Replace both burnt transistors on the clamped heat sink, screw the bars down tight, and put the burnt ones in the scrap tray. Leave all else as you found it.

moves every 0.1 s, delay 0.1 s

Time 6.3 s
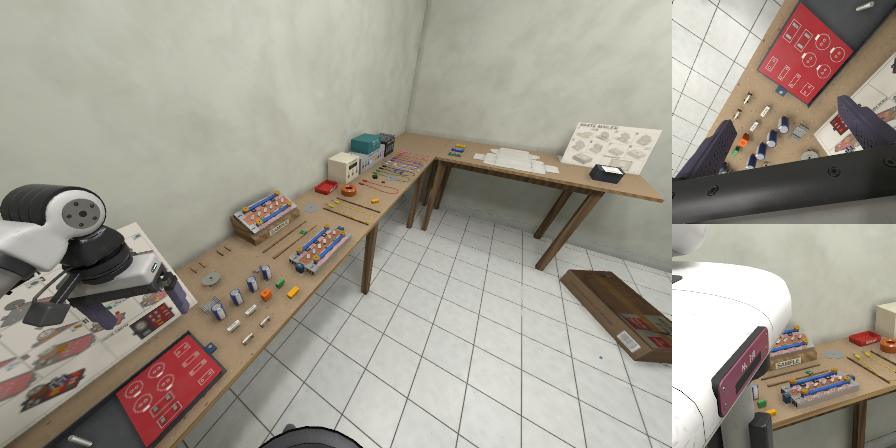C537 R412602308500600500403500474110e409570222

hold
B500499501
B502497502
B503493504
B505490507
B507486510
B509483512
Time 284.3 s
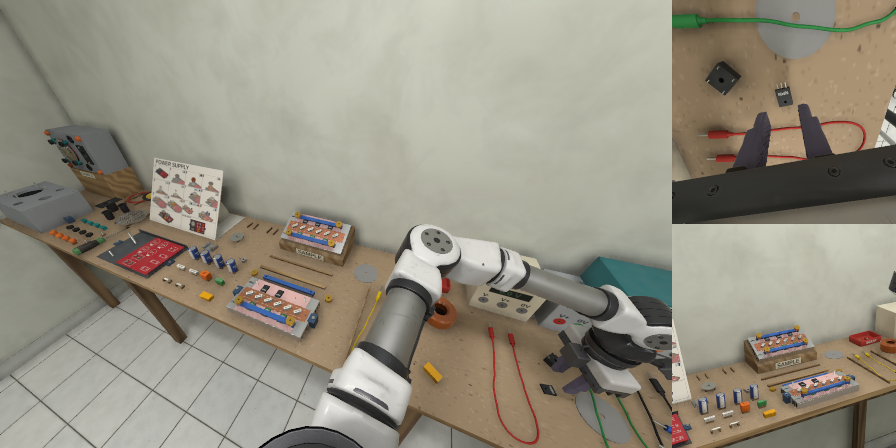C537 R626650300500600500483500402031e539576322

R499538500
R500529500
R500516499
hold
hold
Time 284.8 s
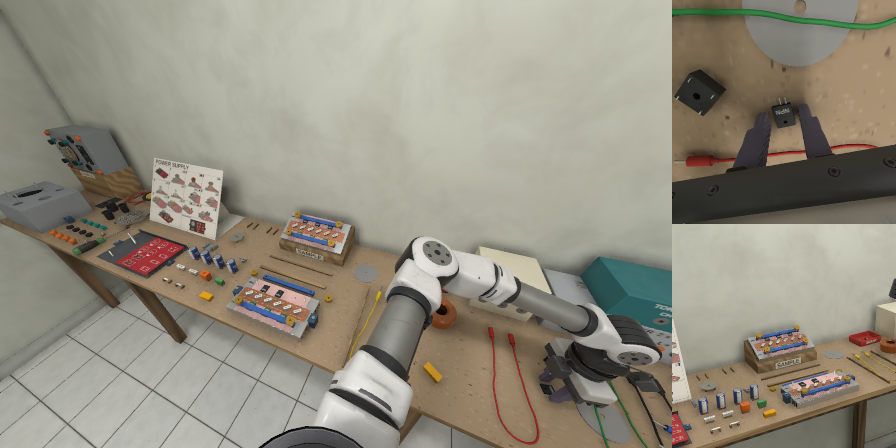C537 R625664300500600500482500402031e541583322

R499500500500500500469
hold
hold
hold
hold
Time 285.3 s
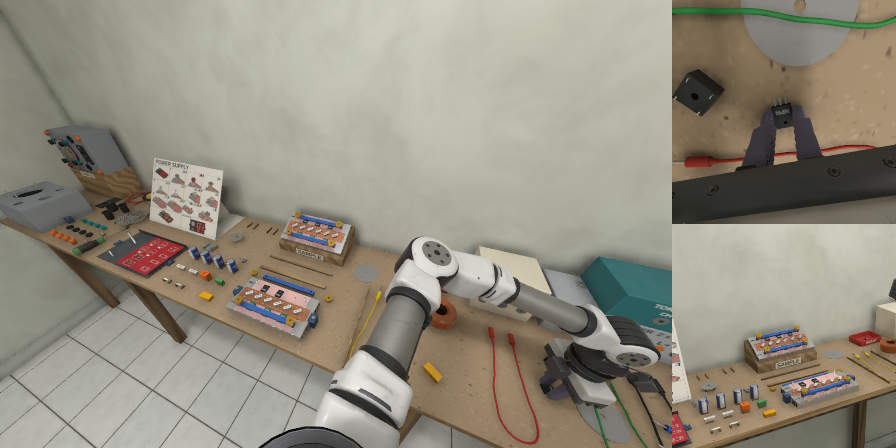C537 R625664300500600500482500402019e541583322

hold
R500491500
R500479500
R500460501500501500500
R497448502500503500500
R481450507500509501500
R461462513500516501500
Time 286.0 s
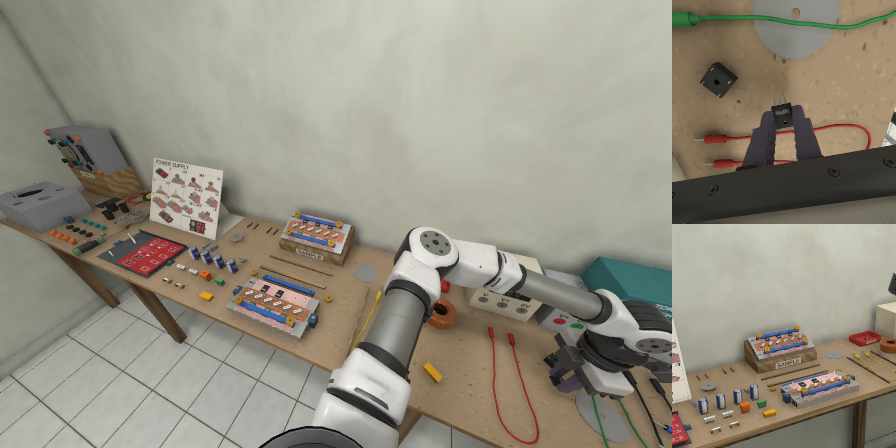C537 R625650300500600500481500402019e539576323

R445479520500519501500
R437492523500520500500
R434500524500520501500
R433501524500520501500
R433501524500521501500
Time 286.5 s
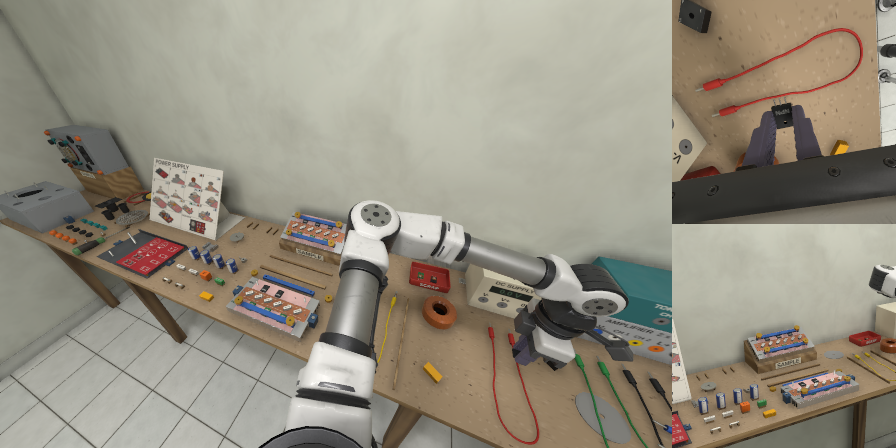C537 R599639309500600500451500413019e512568331

R433501524499521501500
R434501524499520501500
R434501524500520501500
R434501524500520500500
R434501524500520500500
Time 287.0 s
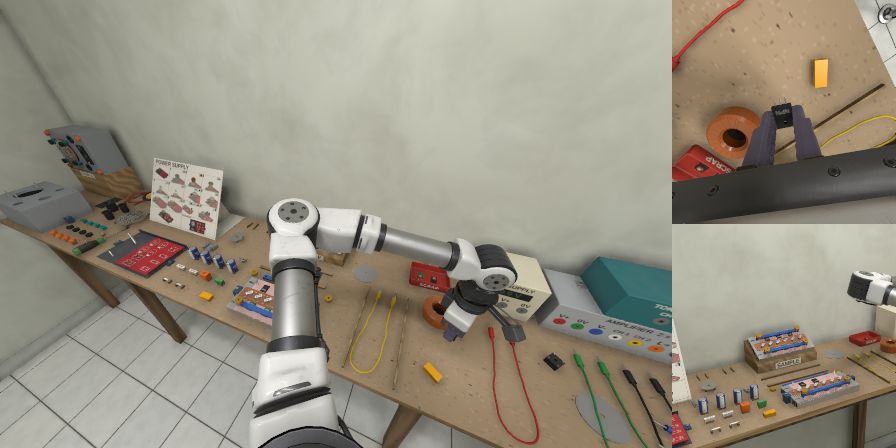C537 R565640321500600500424500435019e476568331

R434501524500520501500
R434500524500520501500
R434500524500520501500
R434500524500520500500
R435500524500521501500
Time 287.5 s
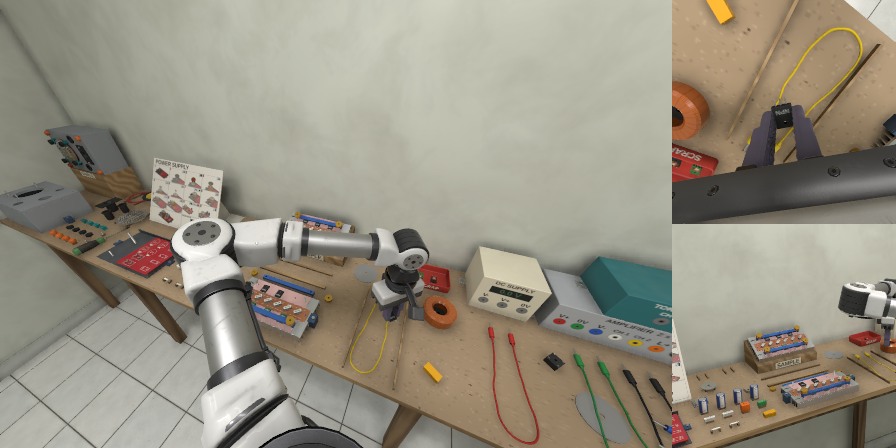C537 R531640334500600500406500466019e443570317

R435500525500521501500
R435500525500520501500
R434500524500520500500
R434500524500520500500
R435501524500521501500
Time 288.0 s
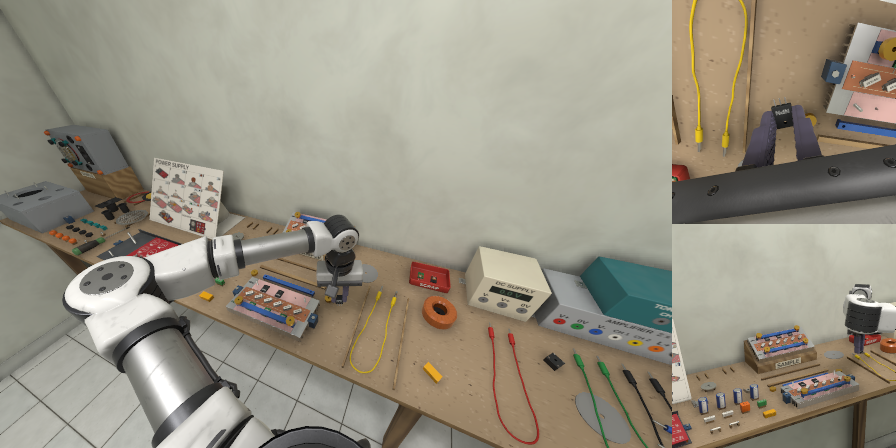C537 R498640346500600500400500501019e422573297

R436505524500521501500
R440512522501520501500
R458526515501515500500
R479537508501510500500
R495529503
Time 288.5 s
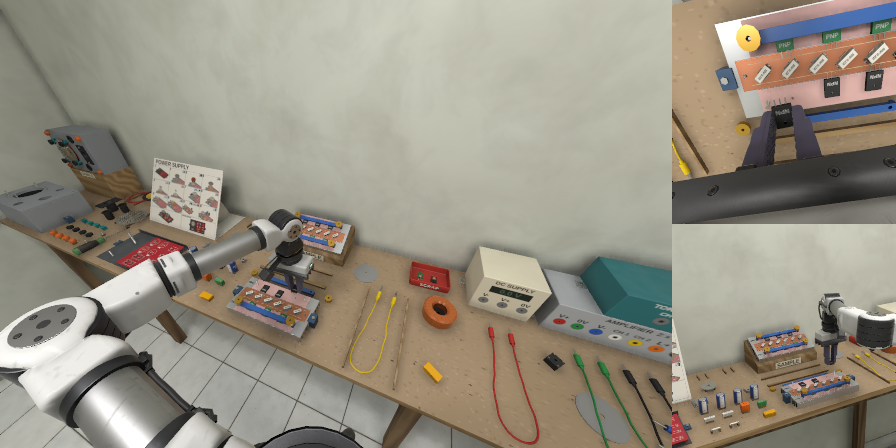C537 R467645356500600500406500533019e414578284

R500512501
hold
hold
hold
R501508500
